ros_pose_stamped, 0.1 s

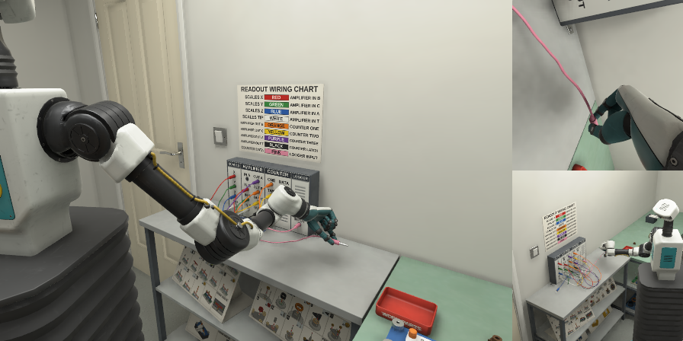R 401 -675 97, -30 -62 -73, 89 -46 3, 2, tips 15 35 125, 16 59 126, 6 45 64, -10 41 57, -22 41 52. Base. Camera -531 -563 595, 95 14 -28, 14 -99 -2
pose: {position: {x: 0.4009, y: -0.6748, z: 0.0970}, orientation: {x: 0.797, y: 0.479, z: -0.308, w: 0.202}}
gripper: {position: 0.0015}
thumb: {thumb_x: 0.0153, thumb_y: 0.0353, thumb_z: 0.1247}
index: {index_x: 0.0161, index_y: 0.0589, index_z: 0.1262}
middle: {middle_x: 0.0065, middle_y: 0.0446, middle_z: 0.0635}
ring: {ring_x: -0.0099, ring_y: 0.0412, ring_z: 0.0568}
little: {little_x: -0.0216, little_y: 0.0410, little_z: 0.0516}
base: {forward: 0.0000, left: 0.0000, turn_left: 0.000}

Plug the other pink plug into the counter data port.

pose: {position: {x: 0.4284, y: -0.6428, z: 0.1542}, orientation: {x: 0.760, y: 0.535, z: -0.296, w: 0.219}}
gripper: {position: 0.0000}
thumb: {thumb_x: 0.0172, thumb_y: 0.0504, thumb_z: 0.1202}
index: {index_x: 0.0181, index_y: 0.0445, index_z: 0.1213}
middle: {middle_x: 0.0064, middle_y: 0.0446, middle_z: 0.0634}
ring: {ring_x: -0.0104, ring_y: 0.0427, ring_z: 0.0558}
little: {little_x: -0.0214, little_y: 0.0414, little_z: 0.0512}
base: {forward: 0.0001, left: -0.0001, turn_left: 0.000}
